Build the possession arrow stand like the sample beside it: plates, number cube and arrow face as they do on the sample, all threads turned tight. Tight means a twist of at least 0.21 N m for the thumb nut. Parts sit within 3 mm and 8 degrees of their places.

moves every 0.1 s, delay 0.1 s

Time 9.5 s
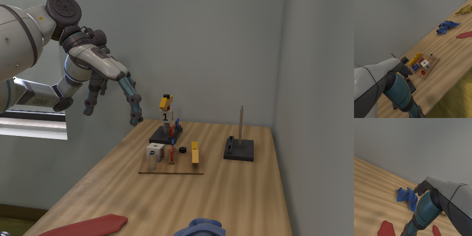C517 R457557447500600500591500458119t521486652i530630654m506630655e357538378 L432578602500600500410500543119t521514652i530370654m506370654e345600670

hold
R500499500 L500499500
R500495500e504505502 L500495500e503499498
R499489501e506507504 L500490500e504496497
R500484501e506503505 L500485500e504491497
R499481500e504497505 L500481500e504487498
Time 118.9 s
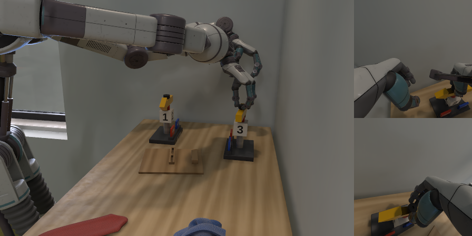C517 R564586583500600499562500422027t517534652i534582655m509581655e490512504 L577562630492593464402500520041t521472653i530412654m506411654e448539643

R500501498501463501500i500503500e510492453
R499501498501460501500t502499500
R499499499501460500500t503500501
R499500500501465500500t503499501e505495460
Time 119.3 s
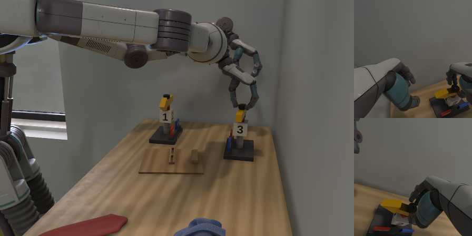C517 R564585583500600499593500463033t518531653i534585655m509585655e494509486 L577561630492593464402500520041t521472653i530412654m506411654e448539642

R500501500501472500500
R501499500501484500500
Rt501500500
hold
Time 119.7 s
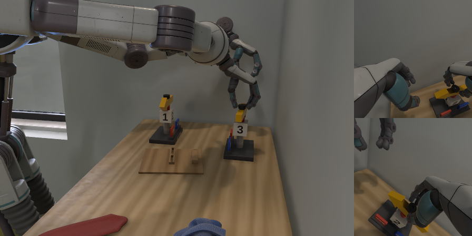C517 R564586582500600499600500494034t520531653i534585655m509585655e495508478 L577561630492593464402500520041t521472653i530412654m506411654e448539643

hold
hold
hold
Rt500504500i499495500m500496500
Rt500508500i499494500m500493500
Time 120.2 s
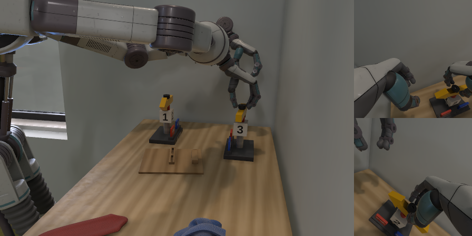C517 R564585583500600500600500495034t521531653i534585655m509585655e495508477 L577561630492593464402500520041t521472653i530412654m506411654e448539643

Rt500505500i500494500m500495500
Rt500500499i500493500m500494500
Rt501502499i500497499m500499499
R500501500500501500500t501512497i499494498m500496498
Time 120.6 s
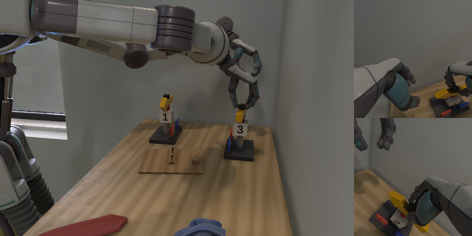C517 R565585583500600500600500494025t521533653i534579656m509578655e495508477 L577561630492593464402500520041t521472653i530412654m506411654e448539643

R499501501500506500500t502523494i498491496m500493496
R499500501500512500500t503529492i498487496m499489496
R500500501500519500500t503527492
R501500501500523500500e498500526
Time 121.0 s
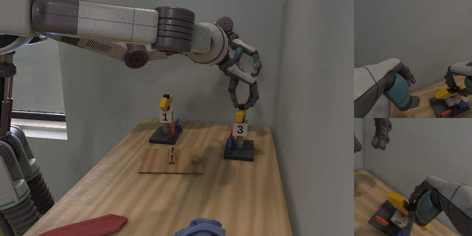C517 R564586583500600501598501479021t519537653i534578655m509578654e494509482 L577561630492593464402500520041t521472653i530412654m506411654e448539643

R500500501499525500500t506525492m500488495
R500500500499526500500t509525492
R500500500499526501500
R500499500500526500500
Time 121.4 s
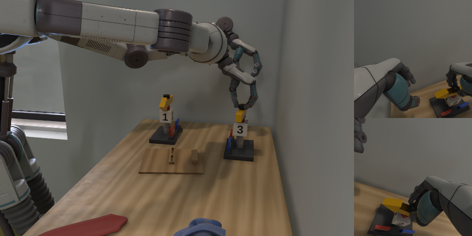C517 R564586583499600501585501447020t515537652i534577654m510580654e493511494 L577561630492593464402500520041t521472653i530412654m506411654e448539643

R500500500500526500500t513525492
R499500500499525500500e492502534
R499499500499522500500t515525492m498486494
R500499500499518500500
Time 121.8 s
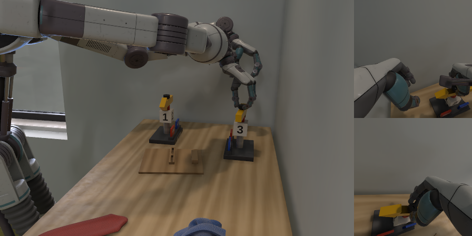C517 R565586583500600500565500424020t514537652i535576654m510580654e491512503 L577561630492593464402500520041t521472653i530412654m506411654e448539643

R499500499500511500500t517525492m498485494
R499499499500505500500
hold
Rt518525492i496488495
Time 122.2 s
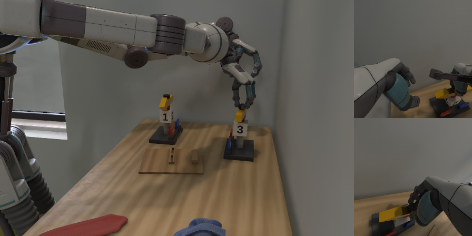C517 R564586583500600500556500417019t514538652i535577654m508579654e489513509 L577561630492593464402500520041t521472653i530412654m506411654e448539643

Rt514519495i497491497m500489496
R500499499t505506499i499497499m500496499
Rt499500500i500500501m500501500
Rt500499500i500501500
Rm500501500
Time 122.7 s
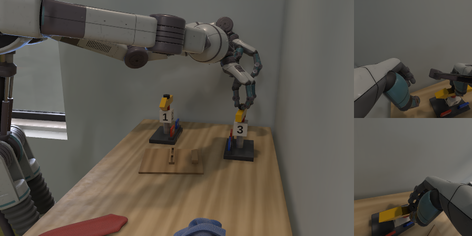C517 R564586583500600500555500417022t513536652i536578655m508581655e489513509 L577561630492593464402500520041t521472653i530412654m506411654e448539643

Rt501500500i500501500
R500499500t501498500i500503500m500503500
R500492500t504494500i499508500m500506500
R500483500t507489500i498512499m500510500
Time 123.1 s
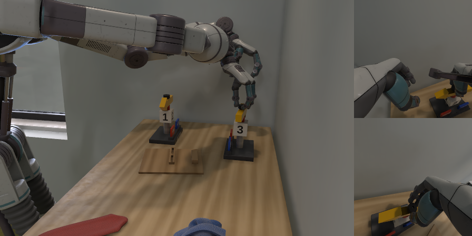C517 R564585583500600500555500416027t514534652i536581655m508583655e489512509 L577561630492593464402500520041t521472653i530412654m506411654e448539643

R498467499
R492456496500499500500t504495501i499505500m501504500e507476484
R477452489e511473468
R463458482e512465457
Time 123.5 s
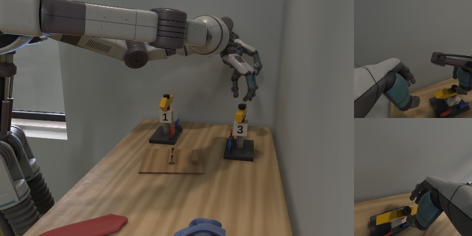C517 R562571582501600500555500417046t520525653i534592654m509591655e492504502 L577561630492593464402500520041t521472653i530412654m506411654e449539643

R454473477i500499500e509459455
R453485476500500501500e505455461
R463494481e501462474
R475499488e499473486
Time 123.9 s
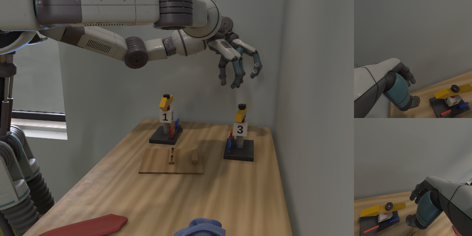C517 R547561574502600501556499417046t521525653i534591655m509591655e494491489 L577561630492593464402500520041t521472653i530412654m506411654e449539643

R489501495e499485495
hold
R500501500
hold
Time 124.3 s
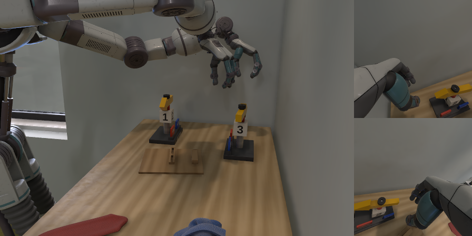C517 R540561571501600501555500417046t521525653i534591654m509591655e494484485 L577561630492593464402500520041t521472653i530412654m506411654e448539643

hold
hold
hold
R499500501
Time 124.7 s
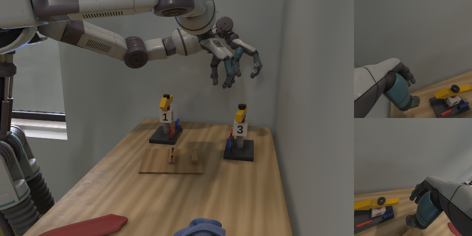C517 R540560571501600500555500417046t521525653i534591654m509591655e494484485 L577561630492593464402500520041t521472653i530412654m506411654e448539643

hold
hold
hold
hold
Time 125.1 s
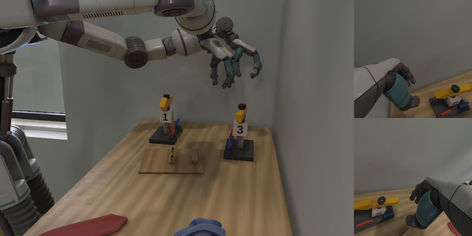C517 R540560571501600500555500417046t521525653i534591654m509591655e494484485 L577561630492593464402500520041t521472653i530412654m506411654e448539643

hold
hold
hold
hold
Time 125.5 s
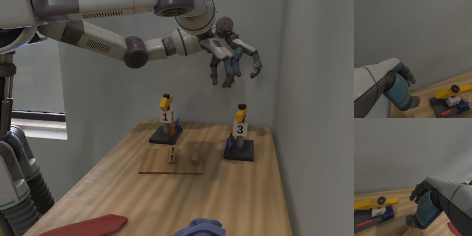C517 R540560571501600500555500417046t521525653i534591654m509591655e494484485 L577561630492593464402500520041t521472653i530412654m506411654e448539643

hold
hold
hold
hold
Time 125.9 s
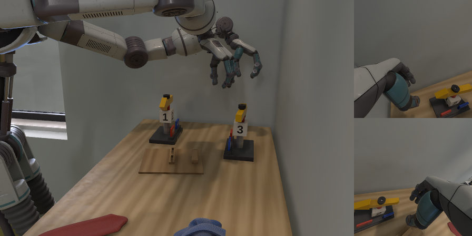C517 R540560571501600500555500417046t521525653i534591654m509591655e494484485 L577561630492593464402500520041t521472653i530412654m506411654e448539643

done
